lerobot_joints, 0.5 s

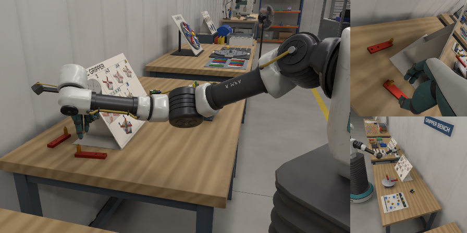R joints 31 53 65 8 -105 92, 356 -717 920, 0 -1 -100, -51 -86 0, 37, tips 15 21 124, 24 73 126, 6 72 125, -10 40 66, -21 39 60. Torso joints 312. Base. Camera 637 194 1327, -54 -76 -36, -82 58 1
{"j1.pos": 31.2, "j2.pos": 53.4, "j3.pos": 65.2, "j4.pos": 8.2, "j5.pos": -105.2, "j6.pos": 91.5, "grip.pos": 38, "thumb_x.pos": 14.7, "thumb_y.pos": 20.7, "thumb_z.pos": 124.3, "index_x.pos": 23.7, "index_y.pos": 72.8, "index_z.pos": 125.7, "middle_x.pos": 6.5, "middle_y.pos": 72.2, "middle_z.pos": 125.4, "ring_x.pos": -9.7, "ring_y.pos": 40.2, "ring_z.pos": 65.7, "little_x.pos": -20.9, "little_y.pos": 39.2, "little_z.pos": 59.5, "t1.pos": 311.7, "forward.pos": 0.0, "left.pos": 0.0, "turn_left.pos": 0.0}

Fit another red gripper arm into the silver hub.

{"j1.pos": 34.8, "j2.pos": 49.5, "j3.pos": 53.4, "j4.pos": 3.7, "j5.pos": -102.5, "j6.pos": 99.3, "grip.pos": 38, "thumb_x.pos": 14.8, "thumb_y.pos": 20.8, "thumb_z.pos": 124.3, "index_x.pos": 23.7, "index_y.pos": 72.8, "index_z.pos": 125.7, "middle_x.pos": 6.5, "middle_y.pos": 72.2, "middle_z.pos": 125.4, "ring_x.pos": -9.8, "ring_y.pos": 40.1, "ring_z.pos": 65.3, "little_x.pos": -21.3, "little_y.pos": 39.2, "little_z.pos": 58.9, "t1.pos": 311.7, "forward.pos": 0.0, "left.pos": 0.0, "turn_left.pos": 0.0}
